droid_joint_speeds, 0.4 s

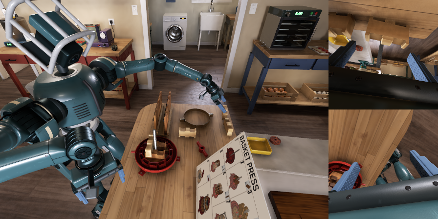R joints 134 61 -124 118 -70 85 85, 385 -272 1004, 1 1 -100, -57 -82 -1, 106. L joints 93 50 -115 52 -81 34 11, 683 492 876, 63 8 -77, -12 99 0, 110. Torso joints 342. Base. Camera 665 -440 1504, -31 73 -61, 93 38 -2

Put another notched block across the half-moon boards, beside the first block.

[0.00, 0.00, 0.00, 0.00, 0.00, 0.00, 0.00, 0.04, -0.08, -0.05, 0.06, -0.15, 0.10, 0.00, -0.15, 0.00, 0.000, 0.000, 0.000, 0.000]
